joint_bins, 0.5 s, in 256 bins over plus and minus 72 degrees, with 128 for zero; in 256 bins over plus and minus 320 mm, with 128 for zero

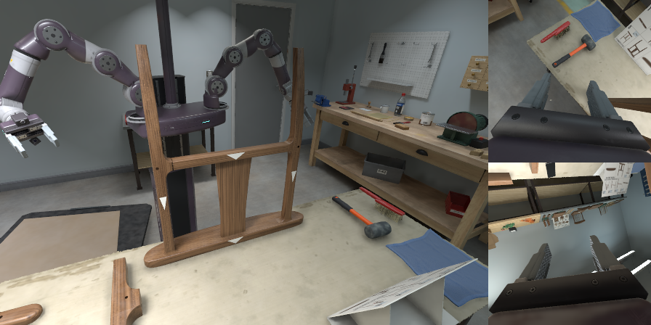R joints 90 41 6 102 -114 -80 39, 258 -549 1295, 90 24 -36, -21 97 13, 70. L joints 64 32 17 105 -75 -26 -136, 354 588 1199, 59 27 -76, 44 -90 3, 66. Torso joints 962. Base. Camera 1161 -512 1588, -70 57 -43, 62 78 3

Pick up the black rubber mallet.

128 128 128 128 128 128 128 191 129 131 127 125 123 128 128 178 128 128 128 128
